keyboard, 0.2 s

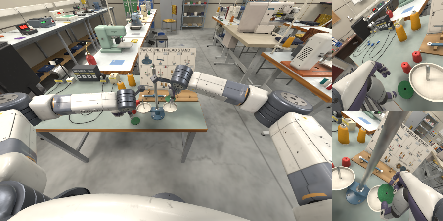R 24 419 466, -9 100 -2, 0 2 100, 32, tips 16 15 110, 16 78 110, 6 45 63, -10 43 57, -22 42 51. L -219 481 398, 5 99 9, 84 0 -54, 50, tips 15 -14 125, 23 -79 125, 7 -79 126, -10 -40 66, -22 -39 60. Camera 557, 0 74 67, 100 0 0

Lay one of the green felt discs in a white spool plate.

R> f17 x15 L> x1
